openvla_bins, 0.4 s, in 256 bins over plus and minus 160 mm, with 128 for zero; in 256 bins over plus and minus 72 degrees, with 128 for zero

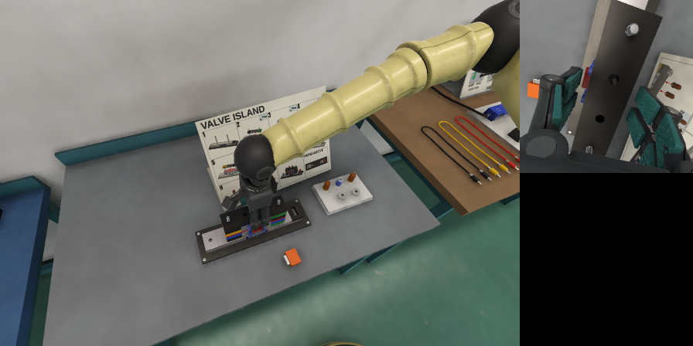R -14 104 636, -3 58 81, -36 -77 53, 68. Base. Camera 1544, 2 -58 -82

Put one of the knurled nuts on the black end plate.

136 117 118 128 129 129 89 128 128 128
